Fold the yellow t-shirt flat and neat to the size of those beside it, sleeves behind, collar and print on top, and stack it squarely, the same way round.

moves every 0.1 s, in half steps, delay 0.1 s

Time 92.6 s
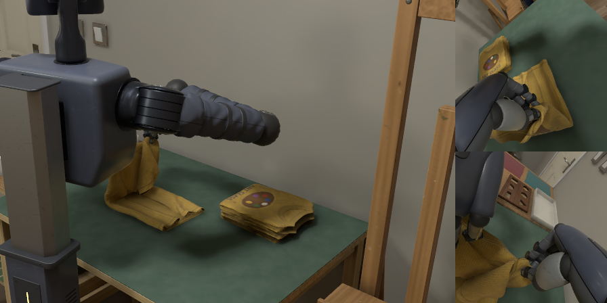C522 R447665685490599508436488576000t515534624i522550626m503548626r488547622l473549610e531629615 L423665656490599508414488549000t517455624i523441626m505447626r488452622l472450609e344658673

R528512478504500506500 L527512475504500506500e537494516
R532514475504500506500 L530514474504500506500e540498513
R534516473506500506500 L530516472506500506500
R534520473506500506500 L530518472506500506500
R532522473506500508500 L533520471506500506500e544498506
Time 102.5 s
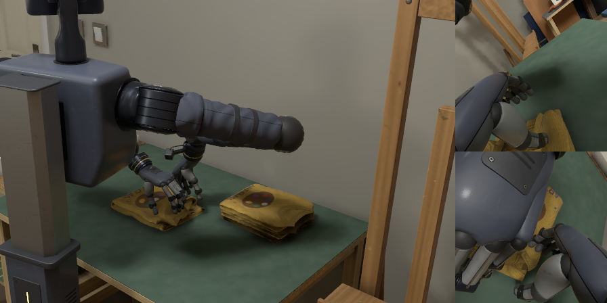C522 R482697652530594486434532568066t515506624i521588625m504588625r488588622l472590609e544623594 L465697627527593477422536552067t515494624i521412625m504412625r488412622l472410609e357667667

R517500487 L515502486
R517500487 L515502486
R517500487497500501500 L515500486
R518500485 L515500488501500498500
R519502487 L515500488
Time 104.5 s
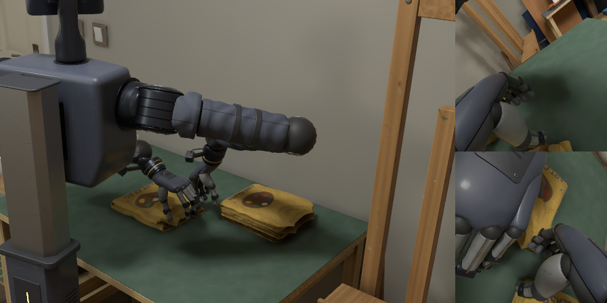C522 R493695643525595484433530568056t515512624i521583625m504583625r488583622l472585609e548618578 L474695619525594479422533553057t515489624i521418625m504417625r488416622l472415609e369669664

R494484506501502509500t500502500i500498500m500498500r500498500l500498500 L491484503506502508500t500491499i500505500m500502500
R493490508503502509500t500510499i500494499m500496499 L490488505508502509500t500497500i500501500m500502500
R491496510505500510500t500497500i500501500m500499500l500501500 L487494506510500509500t500492499i500505500m500504499
R487498513509498511500i500501500 L483498507509500511500t500502500i500499500m500501500
R485498514509498511500 L480498510509502511500
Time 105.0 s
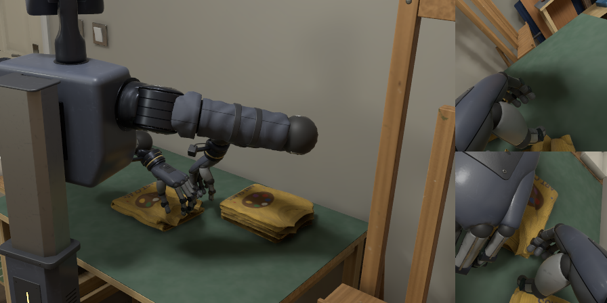C522 R490692646515598488430519569047t515517624i521579625m504579625r488580622l472582609e548618576 L470693621516598487420521556046t515483624i521423625m504421625r488420622l473418609e371667667

R484500518509500511500 L477498513509502511500
R480502523510500509500 L473500517509500511500
R477502524508500509500 L471500518509500511500
R477500524508498509500 L471502518509502511500
R479500525508498509500e499502516 L473502518508502509500
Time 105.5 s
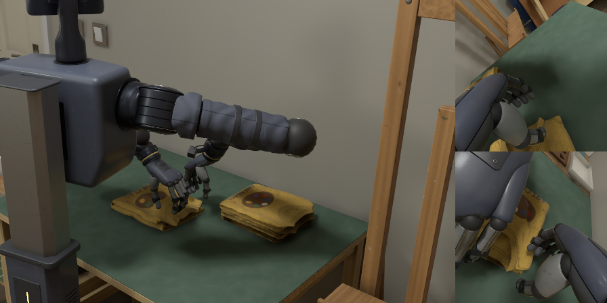C522 R484693652506600496428507569050t515515624i521579625m504579625r488580622l472582609e547620579 L463693625505600495419507558050t515486624i521421625m504421625r488420622l473418609e370664671

R480502523508500509500 L473500517508500509500
R481500519506500506500 L477500513506500506500
R485500512503500505500 L482502511504502506500
R491500508501500503500 L489502507
hold
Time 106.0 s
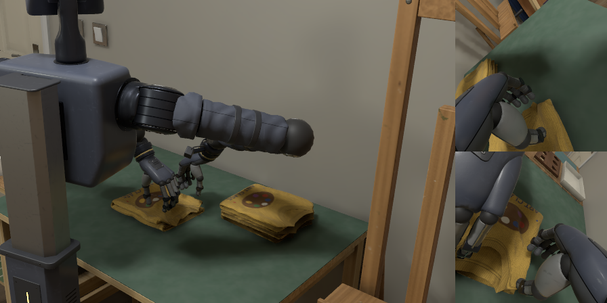C522 R480693656500600499428501569050t515515624i521579625m504579625r488580622l472582609e547621583 L457693629500600500419500559050t515486624i521421625m504421625r488420622l473418609e367662673

hold
hold
R500500500
R497500501 L499500502500498500500 B500500498
R497500501500498500500 L497500501 B500500496
R497500501 B501500493
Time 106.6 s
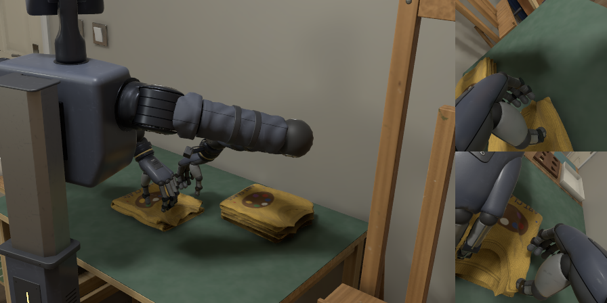C522 R480693656500600500428500569050t515515624i521579625m504579625r488580622l472582609e547622582 L457693629500600500419500558050t515486624i521421625m504421625r488420622l473418609e367662674

R495500503 L496500501500498500500 B501500491
R492500504500498500500 L495500503 B501500488
R490500505500496500500 L493500502500496500500 B501500486
R487500508500496500500 L491498503500496500500 B502500485
R484500510500494500500 L489500507500496500500 B502500484
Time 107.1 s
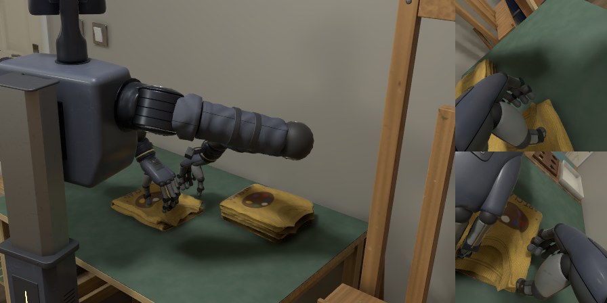C522 R481693655500600500429500571050t515515624i521579625m504579625r488580622l472582609e546622579 L458693628500600500420500560050t515486624i521421625m504421625r488420622l473418609e370662676

R483500513500494500500 L489500509500494500500 B502500482
R481500513500494500500 L487500508500492500500 B501500480
R479498512500494500500 L485500508500492500500 B502500479
R477498513502492501500 L485500508500494500500 B502500478
R477500518502492501500 L484500510500492500500 B502500478
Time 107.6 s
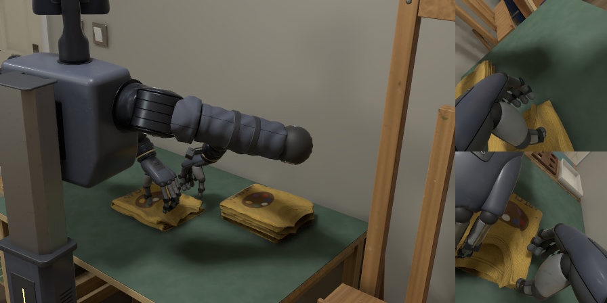C522 R482693654500600500430500571050t515515624i521579625m504579625r488580622l472582609e546624576 L459693627500600500421500561050t515486624i521421625m504421625r488420622l473418609e372662680

R475500519500492500500 L484500511500492500500 B502500477
R473500518500492500500 L482500511500492500500 B502500477
R475500519500490500500 L482500511500490500500 B502500476
R473500518500490500500 L482500511500490500500 B502500477
R473500518500492500500 L484500511500492500500 B502500477
